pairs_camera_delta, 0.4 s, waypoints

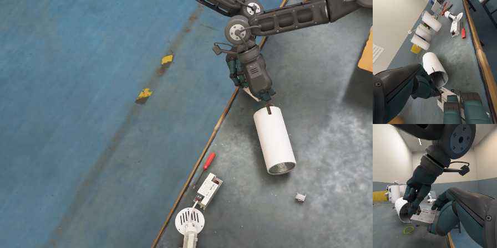R 185 -126 1553, 27 96 11, -69 27 -67, 34, tips 15 22 124, 23 71 126, 6 71 125, -10 43 56. L 230 -77 1513, 45 46 76, -13 -81 57, 0, tips 10 -50 123, 19 -45 124, 6 -46 64, -10 -43 56. Base. Camera 1352, -8 -49 -87

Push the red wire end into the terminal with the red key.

R: position x=-5 y=-5 z=+4 rotation rx=-0.2 ry=+0.1 rz=-0.1 grip=-15 thumb thumb_x=+4 thumb_y=+28 thumb_z=-8 index index_x=-1 index_y=-14 index_z=-4 middle middle_x=+0 middle_y=-12 middle_z=-3 ring ring_x=+0 ring_y=-1 ring_z=+0 | L: position x=+2 y=+2 z=+0 rotation rx=+0.1 ry=+0.0 rz=+0.1 thumb thumb_x=+7 thumb_y=-10 thumb_z=-4 index index_x=+1 index_y=+12 index_z=-5 middle middle_x=+0 middle_y=+1 middle_z=-1 ring ring_x=+0 ring_y=+0 ring_z=+0 | base forward=+0 left=+0 turn_left=+0.0
